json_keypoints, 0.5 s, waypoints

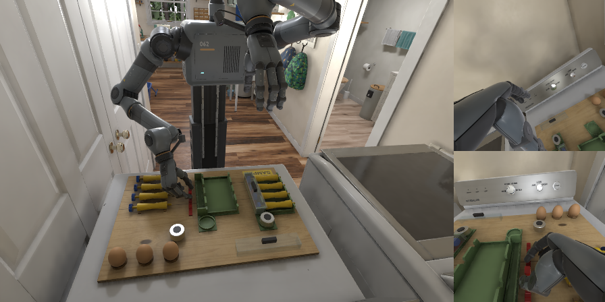R 481 -197 965, 9 61 -78, 89 -40 -21, 14, tips 17 25 123, 25 67 125, 6 43 74, -13 40 66. L 605 -37 1359, 0 0 -100, -100 0 0, 96, tips 17 13 122, 29 -106 123, 6 -107 125, -18 -107 121. Base. Camera 1093 -257 1546, -80 25 -55, 27 96 5
{"right": {"points": [470.6, -270.2, 1058.7, 466.3, -189.8, 968.2, 496.7, -203.4, 961.1], "thumb": [16.5, 24.9, 123.4], "index": [25.4, 67.4, 124.7], "middle": [5.6, 43.5, 74.3], "ring": [-13.1, 40.3, 65.9]}, "left": {"points": [605.2, -37.0, 1479.0, 547.2, -37.0, 1359.0, 663.2, -36.9, 1359.0], "thumb": [16.8, 12.6, 122.0], "index": [29.1, -106.0, 123.5], "middle": [5.6, -106.9, 124.6], "ring": [-18.0, -107.0, 121.0]}, "base": [0.0, 0.0, 0.000]}

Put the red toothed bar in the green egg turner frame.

{"right": {"points": [479.4, -229.8, 1091.1, 466.1, -191.0, 977.1, 496.9, -205.3, 973.7], "thumb": [16.7, 24.7, 123.7], "index": [25.5, 68.0, 124.7], "middle": [5.6, 43.5, 74.4], "ring": [-13.2, 40.2, 65.8]}, "left": {"points": [605.3, -36.9, 1479.0, 547.3, -37.0, 1359.0, 663.3, -36.9, 1359.0]}}
